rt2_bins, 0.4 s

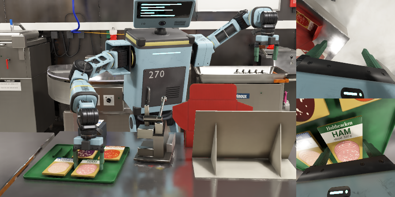R 543 -555 874, 15 -9 -98, 51 86 0, 97. L 410 435 1245, 0 0 -100, 0 100 0, 110. Base. Camera 1860 -820 1493, -90 36 -24, 38 93 -1

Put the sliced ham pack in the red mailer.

0 128 129 137 128 128 129 55 128 128 128 128 128 128 0 128 128 128
